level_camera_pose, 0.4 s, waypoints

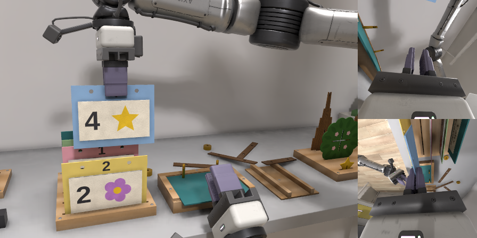R -109 110 549, 4 99 -11, -33 12 94, 1. L 79 242 487, -27 -57 77, 19 -82 -54, 16. Base. Camera 343, 1 28 96, 100 -4 0
R473528387504599489467512594001 L520560372473443577519418446016 B500500500

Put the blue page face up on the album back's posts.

R491530399518584449472555579000
